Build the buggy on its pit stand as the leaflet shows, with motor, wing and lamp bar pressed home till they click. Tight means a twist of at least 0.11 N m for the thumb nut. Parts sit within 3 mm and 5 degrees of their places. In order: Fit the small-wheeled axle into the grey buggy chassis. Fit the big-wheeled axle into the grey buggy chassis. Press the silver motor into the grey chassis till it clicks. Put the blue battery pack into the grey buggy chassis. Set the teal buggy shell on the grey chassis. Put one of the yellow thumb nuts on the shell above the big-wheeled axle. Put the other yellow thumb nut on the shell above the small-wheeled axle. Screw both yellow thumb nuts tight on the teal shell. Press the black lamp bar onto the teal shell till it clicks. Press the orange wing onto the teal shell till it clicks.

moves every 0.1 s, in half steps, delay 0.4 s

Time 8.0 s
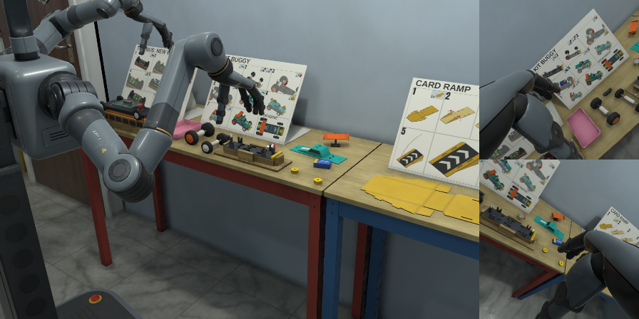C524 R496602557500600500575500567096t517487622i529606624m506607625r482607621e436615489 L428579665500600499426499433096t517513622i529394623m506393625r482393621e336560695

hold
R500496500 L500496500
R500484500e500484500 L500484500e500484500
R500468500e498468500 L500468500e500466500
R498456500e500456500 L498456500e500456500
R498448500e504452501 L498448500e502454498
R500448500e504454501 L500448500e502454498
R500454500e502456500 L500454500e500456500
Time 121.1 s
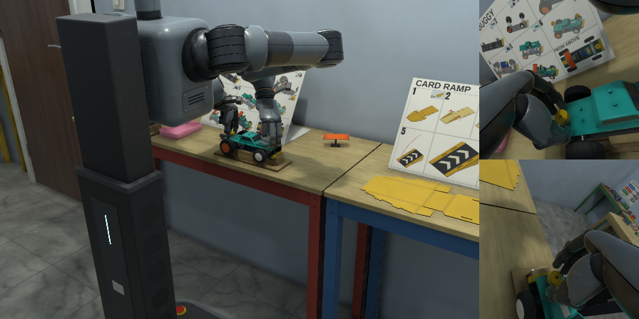C524 R525646615500600497510497401030t517523623i526570624m506570625r487540567e555564570 L488647639501600503469503405030t517476624i526430624m506430624r487459566e423559672

R500502498500504500500t500504500i500496500m500495500 L500500500500504500500t500496500i500504500m500505500
R500500500500504500500t500501500i500496500m500497500 L500500500500504500500m500499500
R500500500500506500500t501507498i500498499m500497498r500500499 L500500500500506500500t500500499i500501501
R500500500500522500500t502517494i500493497m500493496r500500497 L498500500500522500500t500491497i500502499m500505498r500500499
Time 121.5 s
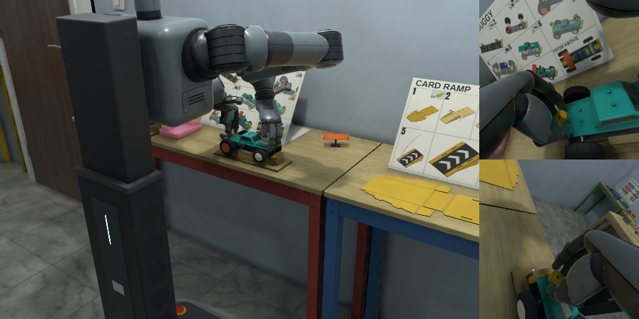C524 R525646615501600497509497400021t517528623i525566624m506565625r487540567e555565570 L488648639501600503468503405020t517471624i525434624m506435625r487459566e423559672

R500500500500544500500t503526490i499489496m500489494 L498502500500544500500t501482495i499507498m500510497r500500497
R500498500500570500500t503524491r500500497e512500476 L498500500500570502500t502479493i499509496m500511496e448456508
R500498498500590500500i499488496m500488495r500500497 L498500500500590502500t502478492i499511497m500511496r500500497
R502498498500600500500i499487496r500500497 L498500500500600500500t502477491i499512496m500512495r500500497e427446503
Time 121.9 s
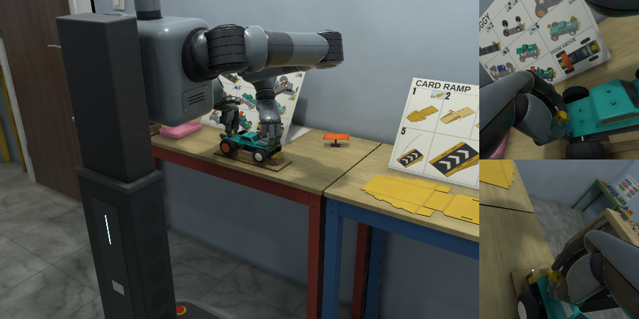C524 R525646615501600497500497400016t516530623i525564624m506562624r487540565e556565569 L488648639501600503460503408018t517469623i525435625m506435624r487459566e421558673

R502498498500602500500r500500497e524496437 L496500499500604500500t502476490m500513494r500500497e426460496
R500498500500602500500 L496500499500604502500r500500497
R500498500500602502500r500501497e523486421 L496498499500604502500m500513495r500500497
R500498498502602502500 L498498500500604500500
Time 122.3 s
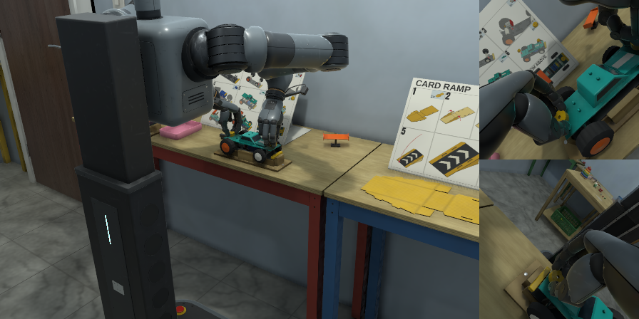C524 R525646615500600498441498419015t516532622i525564624m506562624r487540561e560566561 L488648639502600502414503449014t518467623i525436624m506436624r487459562e409548674

R498498498502600500500 L500498500500604500500r500499498
R498498498500600500500r500501499e507474416 L500498502500604502500
R498500498500600500500 L502498502500602502500t502477491m500511495r500499499
R498500498500586500500 L502498502500586502500
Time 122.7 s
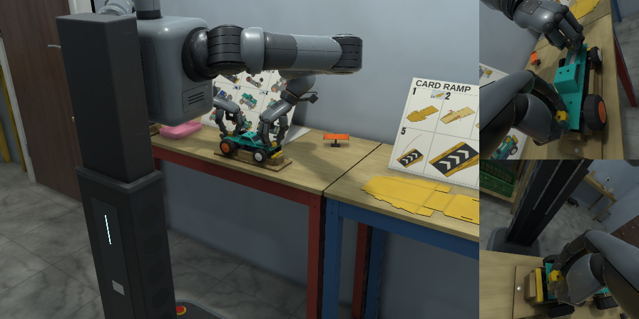C524 R525646615498600499401498485015t517531623i525563624m506561624r487541558e564563544 L487648639503600500403503525014t518467623i525437624m506437624r487459559e401542673

R498498498502568500500 L502498500500568502500t501478492i499510497r500499499
R498498498502558498500 L502498500500560502500
R498500498500556498500 L502498500500558502500
R496500499500556500500e491526454 L502498500500556502500t501479493i499510497m500511496e531504497
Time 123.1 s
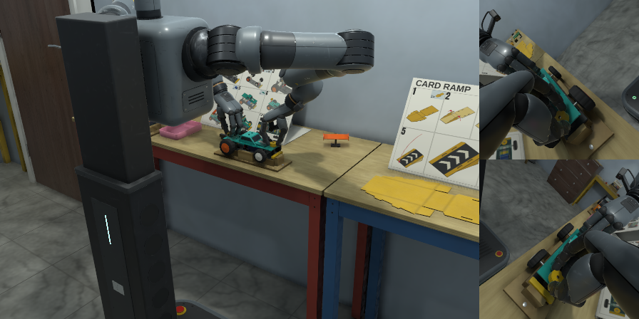C524 R525647615498600500416498554015t517531623i525563624m506561624r487542557e565557528 L487648640502600498445503583014t518467623i525436624m506437624r487458557e411541673

R496498499502554500500i499488496m500490496r500501499 L502498500502556502500m500510496
R496498499502556498500 L504498501502558502500t501480493i499509497
R498500500500568498500 L504498499502568500500t501481493e566502480
R498502502500584498500e475590466 L504498499500584500500t500482493i499508497m500509496
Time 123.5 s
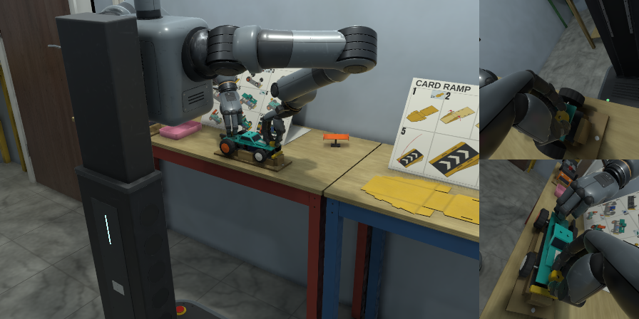C524 R525647615499600501447498585015t517531623i525563624m506561624r487542557e564558519 L487647640501600497486503599014t518467623i525436624m506437624r486457556e421543672

R500500502502588498500t504522493i499490497 L504498499502586502500t500482494
R502496502502578498500 L504498499502576502500
R502496502501564496500t503521493m500490496 L502498498502562500500t501479492i499510497m500511496
R499498504499552496500t503520493m500491496 L502498498502550500500t501477491
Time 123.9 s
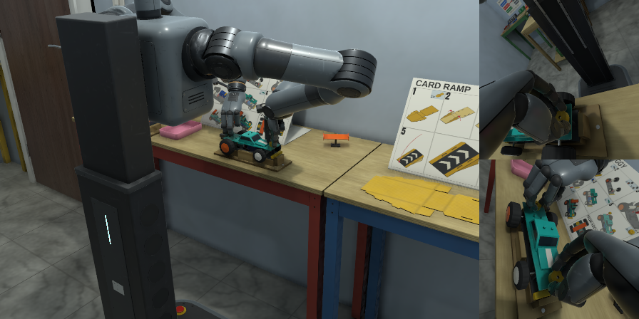C524 R525647614500600502505498600015t516531623i525563624m506561624r486543556e560572510 L487647641499600497546503589014t518468623i525436624m506437624r486457556e434545668

R500500502498544498500t502519493m500492496 L502498498502544500500i499511497m500511495
R500500502500542498500t502518494i499490497 L502500498500542500500m500512495e527490480
R500500500500542498500m500492497 L502498498500542500500
R500498500498542498500t503519494 L502498498502540500500
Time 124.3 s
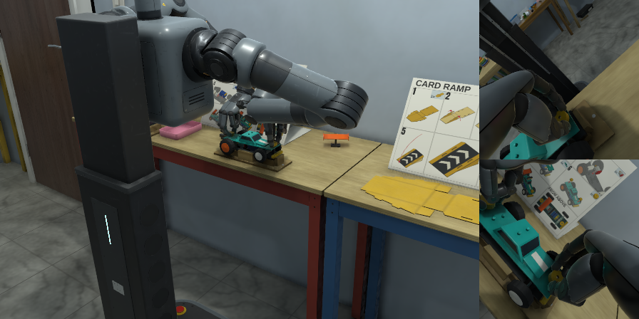C524 R525646615501600502545498589015t517531623i525563624m506561624r486543556e555587511 L488647641498600498577503563014t518467623i525436624m506437624r486457556e445545663

R500498502498542498500t503519493m500491496 L500500498502540500500t501479492i499510496m500511495
R500498502498542498500 L500500500500542500500
R500498502498532498500 L502498500500532500500t500480493i499510497m500511496
R500500500t503520493i499489496 L500498498502514500500t500478492
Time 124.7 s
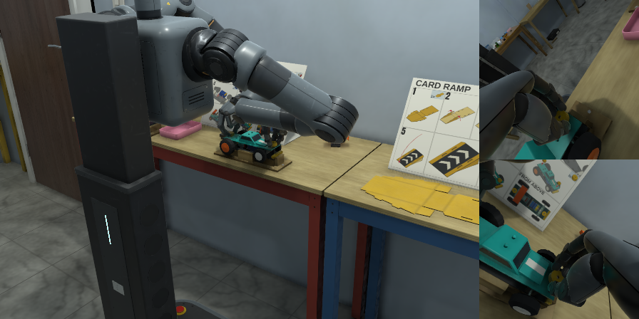C524 R525647614501600502571497571015t516531623i525563624m506562624r486543556e551597516 L488647641498600499593503536014t518467623i525436624m506437624r486457556e451543658

Rt503522492i499488496m500490496 Lt501477491i499511496m500512495
L500498500500500500500i499511496
R500498500t503523492 Lt501479492m500512495
Li499510497
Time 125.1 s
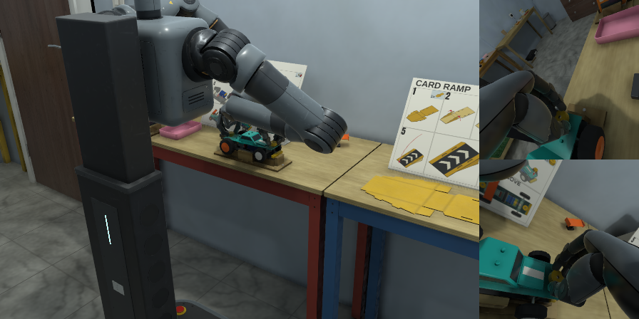C524 R525647615502600502584497553015t516531623i525563624m506561624r486543556e548604521 L488647641498600500599503514014t517467623i525436624m506437624r486457556e454542656

Rt502516495i499492497m500493497 Lt501485495i500507498m500508497
R500498500t501505499i500498499m500498499 L500498500500498500500t500496499i500502499m500502499
R500496500500498500500t500499500i500501500m500501500 L500498500500496500500t500501500i500499500m500499500
R500496500500496500500t500499500i500501500m500501500 Lt500501500i500499500m500499500
R500496500500490500500t500499500i500502500m500502500 L500498500500492500500t500501500i500499500m500499500
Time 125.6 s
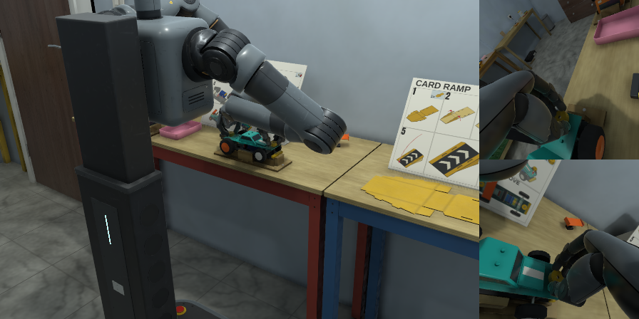C524 R525647615503600501584497554015t516531623i525563624m506561624r486543556e547604521 L488647641497600499599503514014t517467623i525436624m506437624r486457556e454542656

R498498498500472500500t500498500i500502500m500502500 L500498500500470500500t500502500i500498500m500498500
R498498498500448500500t500496500i500504500m500506500r500499502 L498498500500446500500t500506500i500495500m500495500r500501502
R500500498500422500500t500495500r500498506e539416445 L496500501500422498500t500506500i501494500m500495500r500501505e461508530
R500500498500404500500t500497500m500504500r500497507 L496500501498406498500i500496500m500497500r500502506
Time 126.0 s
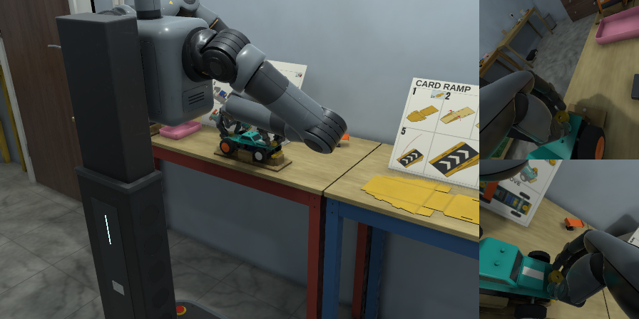C524 R525646615503600501583497556019t516529623i525565624m506563624r486543556e548603521 L488647641497600499599503516019t517470623i525434624m506435625r486457556e453542656

R500500498502396502500r500498506 L496500501498398498500i500500501r500501506
R498500498502398502500i500501500r500500505 L494500501498398500500t500501500i500502500m500501500r500501505
R500498498502410502500 L494500501498410500500i500502500
R502498500502420502500 L496500499498420498500r500500502
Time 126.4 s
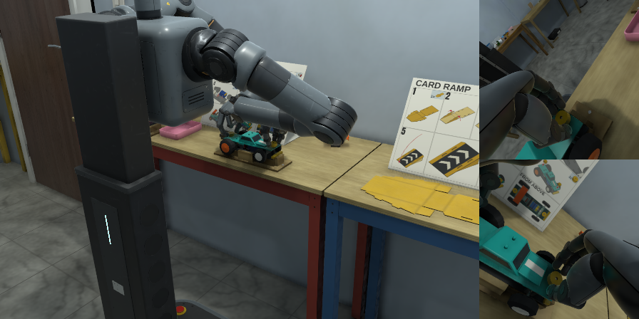C524 R525646614503600501549497587028t516524623i526569624m506569624r487541560e555587511 L488647641498600499580502560030t517475623i526428624m506430625r487459560e445544663

R504498501500426502500r500500501 L498500498498426498500e436488518
R504500501500434502500 L498500498498434498500
R504500501500438502500 L496500499498438498500
R502500500500438500500 L496500497498438498500
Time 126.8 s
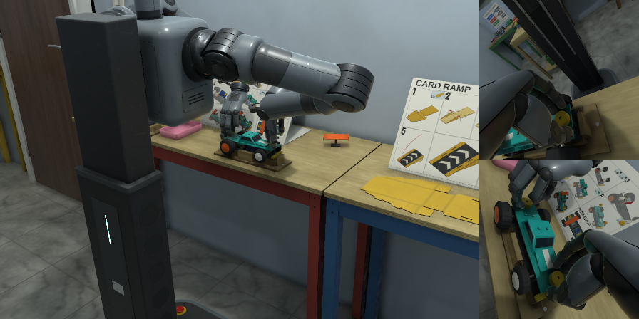C524 R525646614501600502479498598030t516524623i526570624m506570624r487541566e561568511 L487647641499600498521502598030t517476623i526430624m506430625r487460566e429544670

R500498500500430500500 L498500498500432498500
R500498500498422502500e505530547 L496502497500424498500
R498496502500422502500 L498500498498424498500
R498498502500430502500 L499500496500432498500
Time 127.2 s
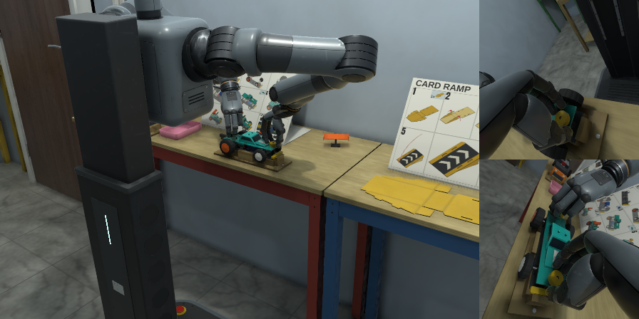C524 R526646614499600502435498576030t516524623i526570624m506570624r487540567e564558521 L487647640500600497470503596030t517476623i526430624m506430625r487460566e416542672

R500500502498448502500 L499500496500450498500
R500500500498474502500 L500500498500476498500
L500500500
hold
